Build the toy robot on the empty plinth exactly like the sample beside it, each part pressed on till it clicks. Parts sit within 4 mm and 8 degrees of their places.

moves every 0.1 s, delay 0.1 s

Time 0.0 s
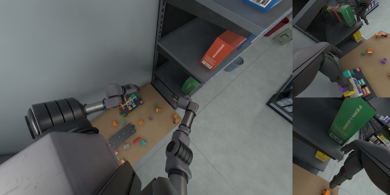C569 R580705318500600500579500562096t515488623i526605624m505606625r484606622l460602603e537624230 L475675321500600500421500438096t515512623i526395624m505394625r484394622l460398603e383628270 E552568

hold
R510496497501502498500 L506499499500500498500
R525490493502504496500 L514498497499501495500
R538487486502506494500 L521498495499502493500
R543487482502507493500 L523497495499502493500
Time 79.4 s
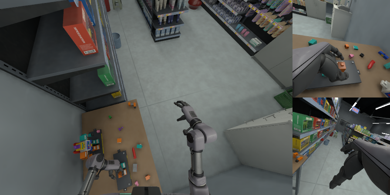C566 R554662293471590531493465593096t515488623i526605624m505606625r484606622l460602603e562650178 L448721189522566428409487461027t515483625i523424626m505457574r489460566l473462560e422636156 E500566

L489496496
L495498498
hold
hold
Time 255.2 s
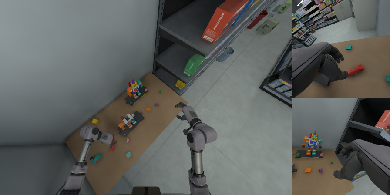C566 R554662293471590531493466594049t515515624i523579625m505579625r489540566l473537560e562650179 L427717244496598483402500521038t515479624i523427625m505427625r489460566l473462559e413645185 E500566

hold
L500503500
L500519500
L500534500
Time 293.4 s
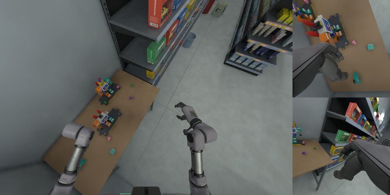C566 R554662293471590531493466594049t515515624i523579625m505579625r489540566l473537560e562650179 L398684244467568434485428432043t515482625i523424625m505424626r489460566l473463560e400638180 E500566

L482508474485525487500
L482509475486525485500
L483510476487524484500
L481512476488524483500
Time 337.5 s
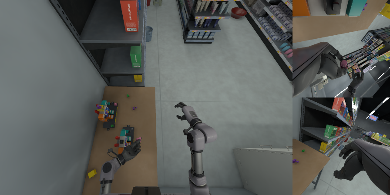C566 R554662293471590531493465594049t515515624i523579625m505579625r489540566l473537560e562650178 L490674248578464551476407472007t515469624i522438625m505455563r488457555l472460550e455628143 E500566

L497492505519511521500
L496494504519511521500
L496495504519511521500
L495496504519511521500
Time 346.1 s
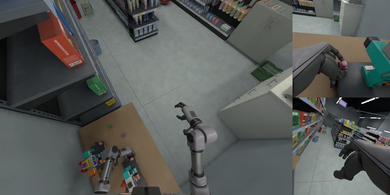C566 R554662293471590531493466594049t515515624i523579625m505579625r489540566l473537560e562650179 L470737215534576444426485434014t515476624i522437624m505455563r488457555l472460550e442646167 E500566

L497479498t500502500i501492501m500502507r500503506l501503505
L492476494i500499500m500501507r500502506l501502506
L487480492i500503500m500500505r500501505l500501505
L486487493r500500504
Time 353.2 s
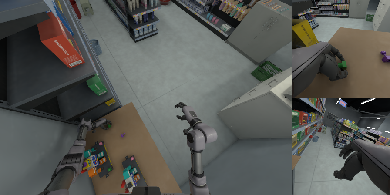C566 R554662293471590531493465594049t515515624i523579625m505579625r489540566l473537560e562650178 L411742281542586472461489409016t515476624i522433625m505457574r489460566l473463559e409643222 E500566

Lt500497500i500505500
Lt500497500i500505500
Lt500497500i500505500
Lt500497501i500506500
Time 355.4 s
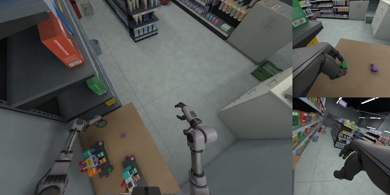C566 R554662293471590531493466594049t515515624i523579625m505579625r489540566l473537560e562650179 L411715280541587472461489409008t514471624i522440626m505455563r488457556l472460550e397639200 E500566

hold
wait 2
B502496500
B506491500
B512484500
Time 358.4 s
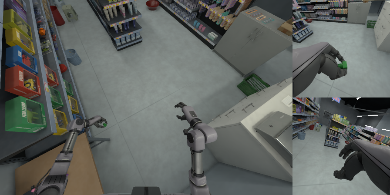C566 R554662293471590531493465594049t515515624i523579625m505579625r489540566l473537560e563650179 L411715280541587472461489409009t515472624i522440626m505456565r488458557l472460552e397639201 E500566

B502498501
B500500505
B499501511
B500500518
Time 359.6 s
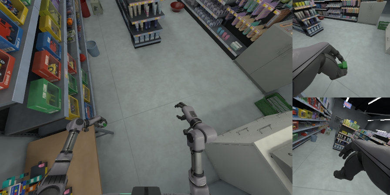C566 R554662293471591531493466594049t515515624i523579625m505579625r489540566l473537560e562650179 L411715280541587472461489409009t515472624i522440626m505456565r488458557l472460552e397639200 E500566

B500500567
B500500571
Lt500493499 B500500576
B500500579
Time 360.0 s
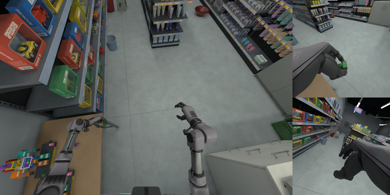C566 R554662293471591531493466594049t515515624i523579625m505579625r489540566l473537560e562650180 L411715280542587472461489409009t515472624i522440626m505456565r488458557l472460552e397639197 E500566

B500500580
B500500583
B500500585
B500500588
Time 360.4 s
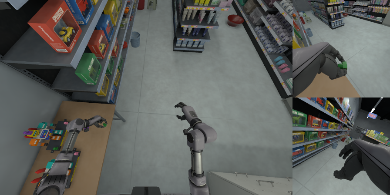C566 R554662293471591531493466594049t515515624i523579625m505579625r489540566l473537560e562650181 L411715280542587472461489409009t514472625i522440626m505456565r488458557l472460552e396639197 E500566

B500500588
B500500588
B500500588
B500500589
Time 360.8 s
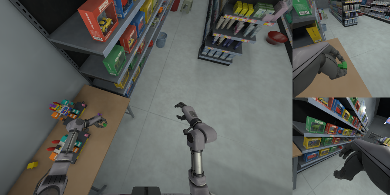C566 R554662293471591531493466594049t515515624i523579625m505579625r489540566l473537560e562650179 L411715280542587472461489409009t514472625i522440626m505456565r488458557l472460552e397639200 E500566

B500500590
B500500589
B500500587
B500500584
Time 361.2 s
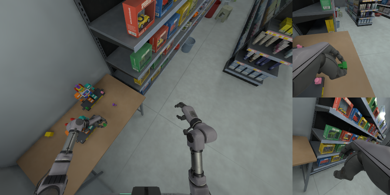C566 R554662293471591531493466594049t515515624i523579625m505579625r489540566l473537560e562650179 L411715280542586472461489409009t514472625i522440626m505456565r488458557l472460552e397639200 E500566

Lt502493498 B500500580
B500500580
B500500576
Li499507498 B500500572
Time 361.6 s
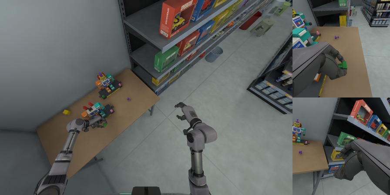C566 R554662293471591531493466594049t515515624i523579625m505579625r489540566l473537560e562650180 L411715280542587472461489409009t515472624i522440626m505456565r488458557l472460552e397639197 E500566

B500500567
B500500563
B500500560
B500500554
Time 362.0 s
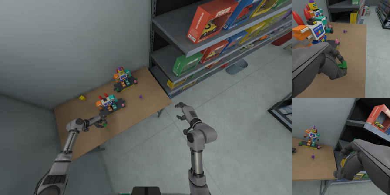C566 R554662293471591531493466594049t515515624i523579625m505579625r489540566l473537560e562650180 L411715280542587472461489409009t515472624i522440626m505456565r488458557l472460552e397639198 E500566

B500500550
B500500544
B500500539
B500500533
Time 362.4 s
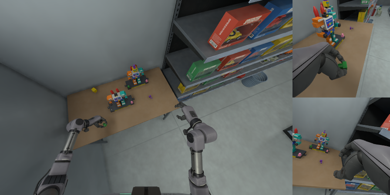C566 R554662293471591531493466594049t515515624i523579625m505579625r489540566l473537560e562650179 L411715280542587472461489409009t515472624i522440626m505456565r488458557l472460552e397639199 E500566

B500500527
B500500521
B500500515
B500500508
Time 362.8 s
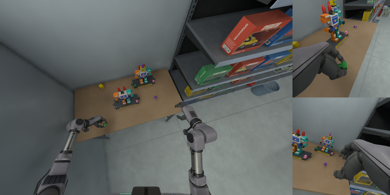C566 R554662293471591531493466594049t515515624i523579625m505579625r489540566l473537560e562650179 L411715280542587472461489409009t515472624i522440626m505456565r488458557l472460552e397639200 E500566

B502500502
B507503500
B515508500
B524512500
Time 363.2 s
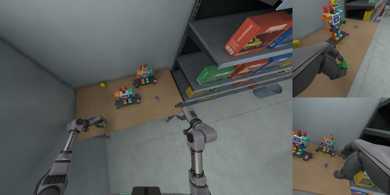C566 R554662293471591531493466594049t515515624i523579625m505579625r489540566l473537560e562650180 L411715280542586472461489409009t515472624i522440626m505456565r488458557l472460552e396639201 E500566

B533516500
Lt502492498 B541520500
Lt502493499 B549524500
Lt502492498i499508497 B554527500
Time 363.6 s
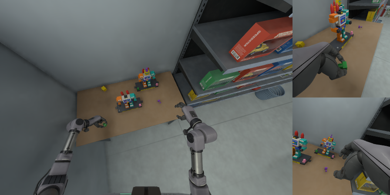C566 R554662293471590531493466594049t515515624i523579625m505579625r489540566l473537560e562650179 L411715280542586472461489409009t515471624i522440626m505456565r488458557l472460552e397639200 E500566

Lt502493499i499507498 B558529501
B561531501
B563531500
B566532500
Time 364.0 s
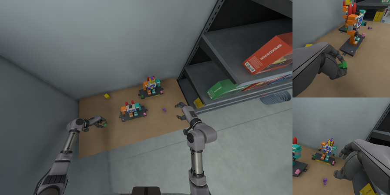C566 R554662293471590531493466594049t515515624i523579625m505579625r489540566l473537560e561650182 L411715280541586472461489409009t515472624i522439626m505456565r488458557l472460552e395639204 E500566

Lt501492498i499508497 B565532500
Lt501493498i499507497 B563531501
B559529500
B555528500
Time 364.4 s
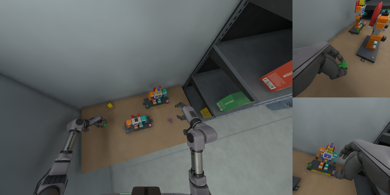C566 R554662293471590531493466594049t515515624i523579625m505579625r489540566l473537560e561650181 L411715280541587472461489409009t515472624i522440626m505456565r488458557l472460552e395639203 E500566

B551525500
B544522501
B537518500
B529515500
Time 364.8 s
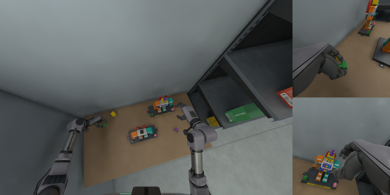C566 R554662293471590531493465594049t515515624i523579625m505579625r489540566l473537560e561650180 L411715280541587472461489409009t515472624i522439626m505456565r488458557l472460552e396639202 E500566

B521510500
B511505500
hold
Lt501492498
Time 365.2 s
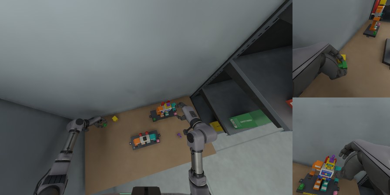C566 R554662294471590531493465594049t515515624i523579625m505579625r489540566l473537560e562650178 L411715280541587472461489409009t515472624i522439626m505456565r488458557l472460552e397639200 E500566

Lt501493498i499507498
hold
hold
hold
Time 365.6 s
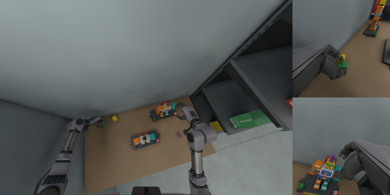C566 R554662293471590531493466594049t515515624i523579625m505579625r489540566l473537560e562650179 L411715280541587472461489409009t515471624i522439626m505456565r488458557l472460552e397639200 E500566

L514503494494492492500
L528505487488483485500
L536507483484479481500
L535505484484480480500t502493499i499508498
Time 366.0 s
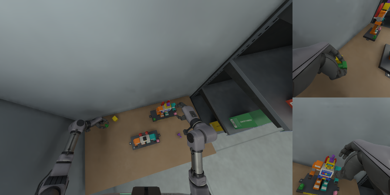C566 R554662293471590531493466594049t515515624i523579625m505579625r489540566l473537560e562650179 L419716277557576470473483405009t515471624i522439626m505456565r488458557l472460552e400641196 E500566

L530503487484481481500
L529502487483481481500i499507498
L529502487482481481500
L527501488482481481500
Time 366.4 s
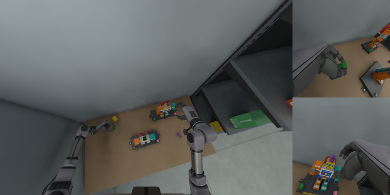C566 R554662293471590531493466594049t515515624i523579625m505579625r489540566l473537560e562650179 L433716271583550475493465407009t515472624i522440626m505456565r488458557l472460552e404643191 E500566

L525500489482481481500
L524500488482482481500
L522500489482483481500
L521500490481483481500
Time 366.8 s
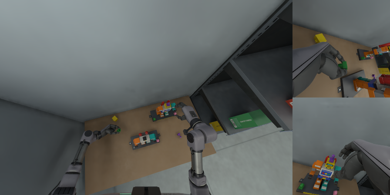C566 R554662293471590531493466594049t515515624i523579625m505579625r489540566l473537560e562650179 L443716267596524487503445417009t515472624i522439626m505456565r488458557l472460552e408643187 E500566

L519499490481483481500
L518499490480483481500
L516499491481484481500
L515500491481485481500
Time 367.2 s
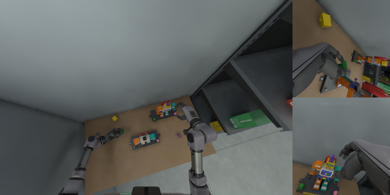C566 R554662293471590531493466594049t515515624i523579625m505579625r489540566l473537560e562650179 L451714264599496509503423437009t515472624i522439626m505456565r488458557l472460552e412644181 E500566

L514500491481485481500
L513501490480485480500
L512501490480485481500
L511502490480485480500
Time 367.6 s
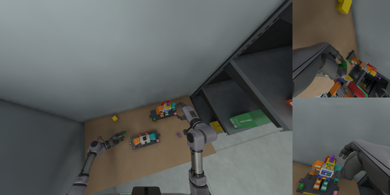C566 R554662293471590531493466594049t515515624i523579625m505579625r489540566l473537560e562650179 L457713261588473539488408463009t515472624i522439626m505456565r488458557l472460552e418644174 E500566

L511502490480485480500
L510502490481486480500
L509502490481486480500
L508503489481486479500
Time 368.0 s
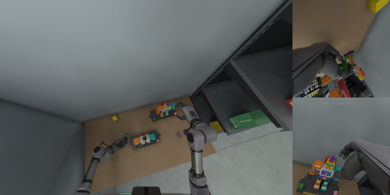C566 R554662293471590531493466594049t515515624i523579625m505579625r489540566l473537560e562650179 L461714257568465565466407485009t515472624i522439626m505456565r488458557l472460552e423643168 E500566

L508503489481486479500
L507504488482487479500
L507505488482486479500t500493498
L507505487481486478500
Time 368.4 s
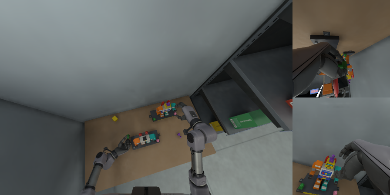C566 R554662293471590531493466594049t515515624i523579625m505579625r489540566l473537560e562650179 L463715254545468583444417499009t515472624i522439626m505456565r488458557l472460552e427642164 E500566

L508505486482487478500
L507505486482487479500
L506504488486489483500
L505503490489492486500
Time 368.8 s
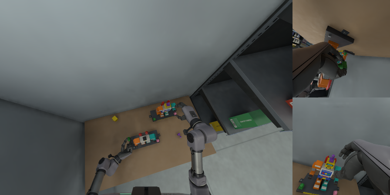C566 R554662293471590531493466594049t515515624i523579625m505579625r489540566l473537560e562650179 L465718248517485597419442505008t514471624i522440626m505456565r488458557l472460552e433640158 E500566

L504503493491493488500
L503503493492493489500
L504503492492493489500
L504503491492493489500
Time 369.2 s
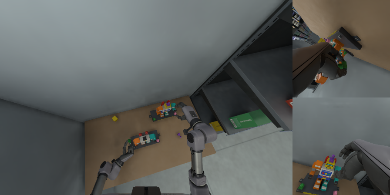C566 R554662293471590531493466594049t515515624i523579625m505579625r489540566l473537560e562650179 L466720246505495600410456503008t514471624i522440626m505456565r488458557l472460552e435639156 E500566

L504502492491493489500
L504502492491493488500
L504502492492493488500t502493499
L504503491492493489500
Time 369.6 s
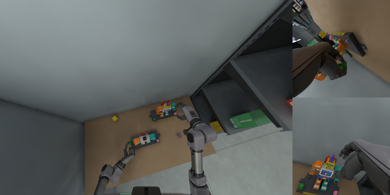C566 R554662293471590531493466594049t515515624i523579625m505579625r489540566l473537560e562650179 L467721242494509599404473497008t514471624i522440626m505456565r488458557l472460552e438637153 E500566

L504503491492493489500
L505502491492493488500
L507503488489490483500
L508504484486487479500
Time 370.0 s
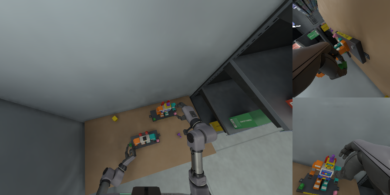C566 R554662293471590531493466594049t515515624i523579625m505579625r489540566l473537560e562650179 L469723238486523596401489488009t515472624i522440626m505456565r488458557l472460552e441635150 E500566

L509505483485485477500
L509507486486485478500
L508513496491490484500
L506518505496495492500
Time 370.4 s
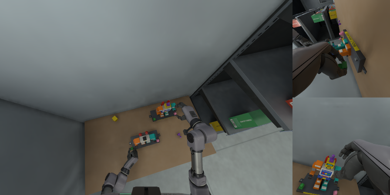C566 R554662293471590531493466594049t515515624i523579625m505579625r489540566l473537560e562650179 L472727231478547585407516468009t515472624i522440626m505456565r488458557l472460552e445634149 E500566

L503516510499498497500t502492498
L502511507t502493498
L501506502
hold
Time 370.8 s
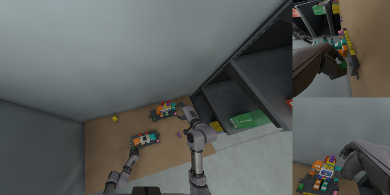C566 R554662293471590531493466594049t515515624i523579625m505579625r489540566l473537560e562650179 L474733234478550584408519465009t515471624i522439626m505456565r488458557l472460552e446638154 E500566

hold
hold
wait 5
L501500499499502499500
L501501499499503498500
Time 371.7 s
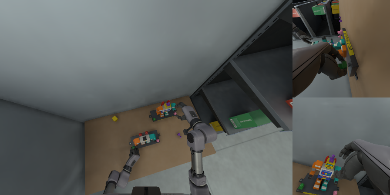C566 R554662293471590531493466594049t515515624i523579625m505579625r489540566l473537560e562650179 L474733234479550584408519465009t515471624i522439626m505456565r488458557l472460552e446638154 E500566

L500502499499503498500
L500502500
L500503501
L500504500
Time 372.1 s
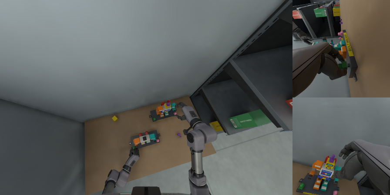C566 R554662293471590531493466594049t515515624i523579625m505579625r489540566l473537560e562650179 L474734234483551584407521468009t515471624i522439626m505456565r488458557l472460552e445639155 E500566

L500504500
L500503500
L500503500
L500502500
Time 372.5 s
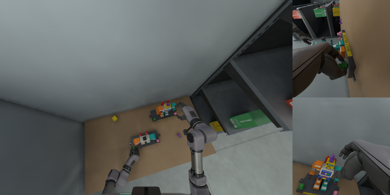C566 R554662293471590531493466594049t515515624i523579625m505579625r489540566l473537560e562650179 L474735234483551584408521468009t515471624i522439626m505456565r488458557l472460552e445639156 E500566

hold
hold
hold
hold
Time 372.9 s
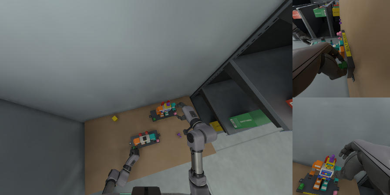C566 R554662293471590531493466594049t515515624i523579625m505579625r489540566l473537560e562650179 L474736234483551584408521468009t515471624i522439626m505456565r488458557l472460552e445640156 E500566

hold
Lt501496499i500503499
Lt500501500i500501500
Li500499500
Lt500501500
Lt500501500i500499500
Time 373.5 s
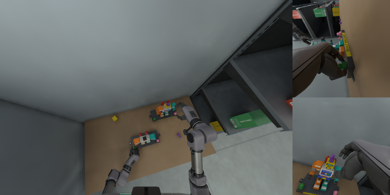C566 R554662293471590531493466594049t515515624i523579625m505579625r489540566l473537560e562650179 L474736234483551584408521468011t515473624i522438626m505456565r488458557l472460552e445640156 E500566

Lt500501500i500499500
Lt500504500i500495500
Li500494499m500501505r500501504l500501503
Lt500502500m500500506r500501505l501502505
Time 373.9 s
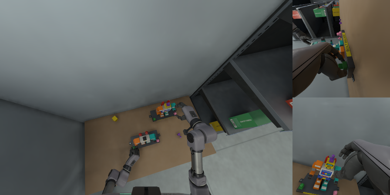C566 R554662293471590531493466594049t515515624i523579625m505579625r489540566l473537560e562650179 L474736234483551584408521468016t515476624i522434626m505456566r488459558l472460553e445640156 E500566

Lm500500506r500501506l500502505
L498493500t500501500i500497500m500500505r500501505l500501504
L495479499
L489473496
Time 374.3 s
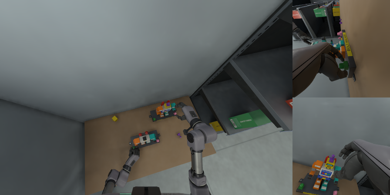C566 R554662293471590531493465594049t515515624i523579625m505579625r489540566l473537560e562650178 L473732234483551584408521468019t515477624i523430625m505457573r489460565l473462559e444637153 E500566

L482479494
L482489496
L490495498
hold
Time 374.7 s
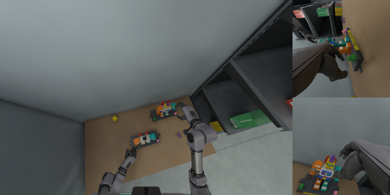C566 R554662293471590531493466594049t515515624i523579625m505579625r489540566l473537560e562650179 L467726232483552584407521468019t515477624i523429625m505457574r489460566l473462559e440633148 E500566

hold
hold
hold
L501505501
L501509501
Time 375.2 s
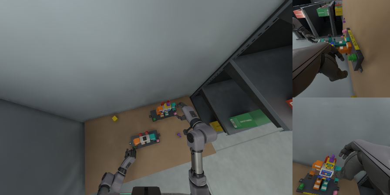C566 R554662293471590531493466594049t515515624i523579625m505579625r489540566l473537560e562650179 L468726232483551584408521468019t515477624i523429625m505457574r489460566l473462559e440633148 E500566

L501509501
L500508500500500501500
L500507499499500502500
L500506498
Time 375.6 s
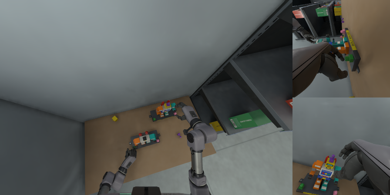C566 R554662293471590531493466594049t515515624i523579625m505579625r489540566l473537560e562650179 L468730232482551584407520468019t515477624i523429625m505457574r489460566l473462559e440635151 E500566

L499507496498500502500
L499508496
L499509496497500503500i500503500
L499510496
